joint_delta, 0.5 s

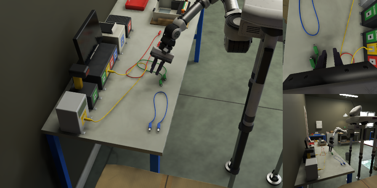R joints 77 106 -109 136 93 -31 -59, 619 34 70, 27 50 -82, 86 25 44, 21. Torso joints 685. Base. Camera 203 1445 1314, 24 -68 -69, -95 -31 -2

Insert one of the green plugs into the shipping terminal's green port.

R572471482495562481332500 T501 B500500500
